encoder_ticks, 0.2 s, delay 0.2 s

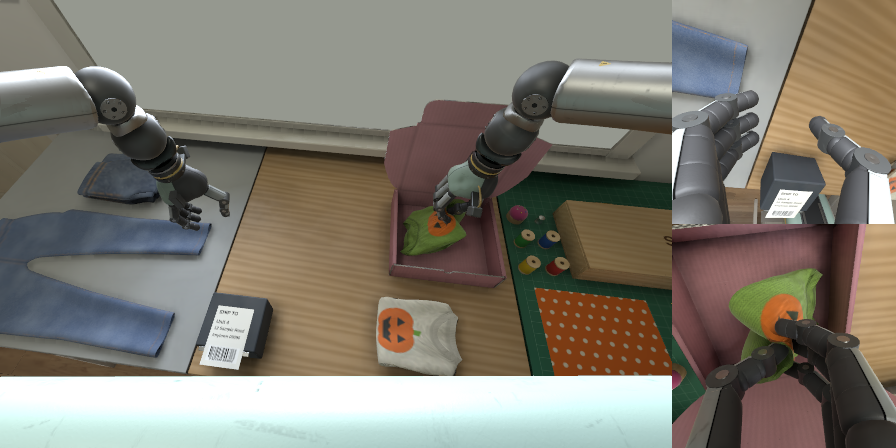R joints 103 48 -120 104 -62 7 64, 522 -256 137, 2 12 -99, 16 98 12, 0, tips 0 -5 141, 23 1 143, 0 13 147, -23 1 143. L joints 102 53 -119 103 -63 7 -123, 516 288 132, 2 -13 -99, 14 -98 13, 50, tips 0 35 145, 23 -33 147, 0 -33 147, -23 -33 147. Torso joints 750. Base. Head 0 57. Camera 125 0 703, 54 0 -84, 0 -100 0
3221,2598,686,3228,1339,2124,2774,0,0,-5,141,23,1,143,0,13,147,-23,1,143,3209,2651,694,3220,1331,2126,652,50,0,35,145,23,-33,147,0,-33,147,-23,-33,147,750,0,0,2048,2047,2699

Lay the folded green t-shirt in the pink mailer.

3206,2622,655,3215,1371,2111,2734,0,0,8,135,23,-1,142,0,-1,142,-23,-1,142,3208,2651,694,3220,1332,2126,652,50,0,35,145,23,-33,147,0,-33,147,-23,-33,146,751,0,0,2048,2047,2699
